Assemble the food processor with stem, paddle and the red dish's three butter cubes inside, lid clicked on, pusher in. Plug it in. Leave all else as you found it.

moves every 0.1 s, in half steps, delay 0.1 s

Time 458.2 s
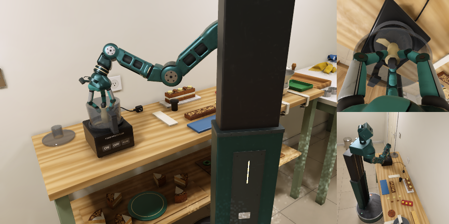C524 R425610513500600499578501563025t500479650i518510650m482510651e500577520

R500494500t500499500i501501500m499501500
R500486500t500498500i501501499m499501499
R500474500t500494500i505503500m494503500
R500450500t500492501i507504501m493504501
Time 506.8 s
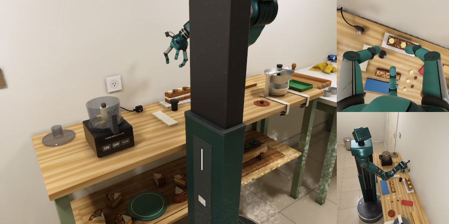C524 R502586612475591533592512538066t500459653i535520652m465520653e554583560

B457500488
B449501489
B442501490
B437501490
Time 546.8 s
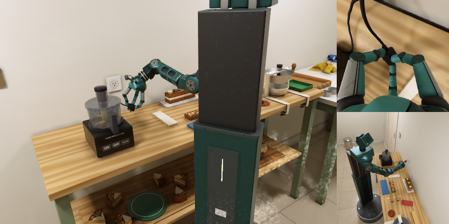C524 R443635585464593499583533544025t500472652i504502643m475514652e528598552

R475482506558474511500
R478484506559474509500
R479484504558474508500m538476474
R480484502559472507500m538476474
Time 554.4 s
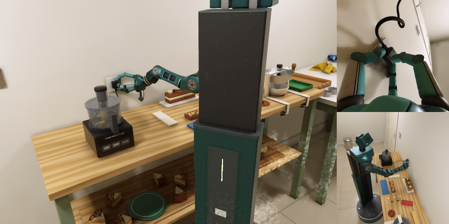C524 R424612600401500488506413451025t500472652i504502643m475514652e530599554

R504500498t500499500i502501500m499500500
R505500499t500499499i503502500m499501499
R506500497t500499499i503502500m499501499
R512500495t500497500i508504503m497502500
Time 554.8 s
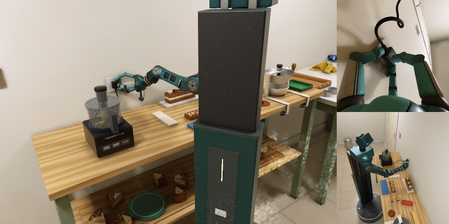C524 R424612600401500488506413451030t500468652i506503643m472516653e531600553

R518500492t500496500i516509506m497502499
R524500486i517510508m498501500
R531500483t500501500i515508506m501500500
R536500482i509505504
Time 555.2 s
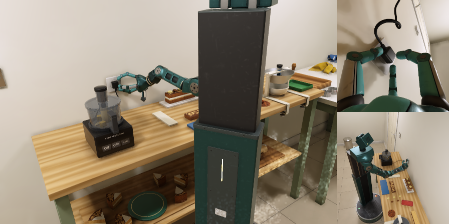C524 R428612599401500488506413451045t500465652i518511648m470517652e534602551

R545500478i505503502
R552500475i503502501
R556498472
R556498472
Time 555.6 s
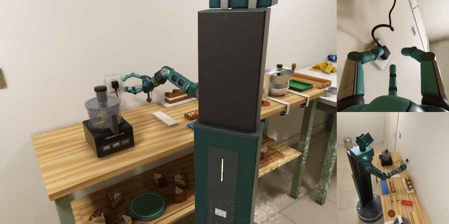C524 R437612594401500488506413451049t500467652i527516652m471517653e541609546

R550500474
R543500479
R532500484
R522500490
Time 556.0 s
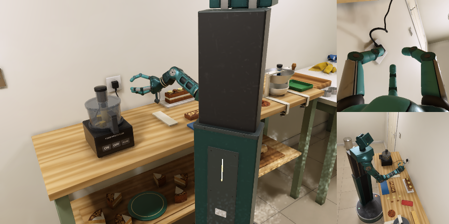C524 R447612589401500488506413451050t500467652i528516652m471517653e548614540

hold
hold
R500502500
hold
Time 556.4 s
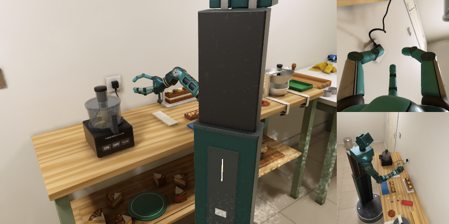C524 R450612588401500488506413451050t500467652i528516652m471517653e551615539

hold
hold
hold
hold
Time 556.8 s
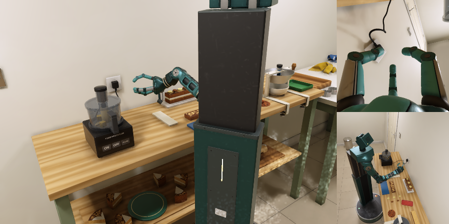C524 R450612588401500488506413451050t500467652i528516652m471517653e551615539

hold
hold
hold
hold
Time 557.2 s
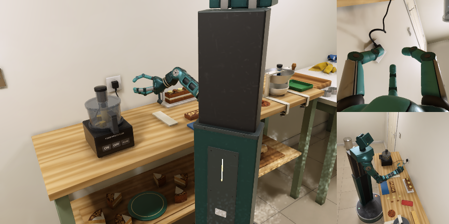C524 R450612588401500487506413451050t500467652i528516652m471517653e551615539

done
